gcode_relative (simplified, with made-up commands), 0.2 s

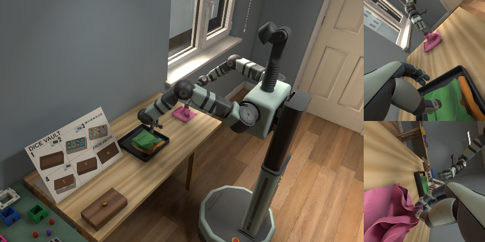R 551 -90 78, 31 43 -85, -32 89 33, 0, tips 14 35 103, 20 46 104, 4 45 104, -8 36 47. L 518 291 143, 3 -8 -100, -34 94 -9, 40, tips 13 -13 104, 20 -66 105, 5 -66 105, -9 -33 55. Base. Camera -263 1276 1194, 41 -67 -62, -82 -57 8

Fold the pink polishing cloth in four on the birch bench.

T1 G91 G1 X-5.8 Y-0.2 Z-1.5 A-0.5 B1.2 C-0.3 S0.0
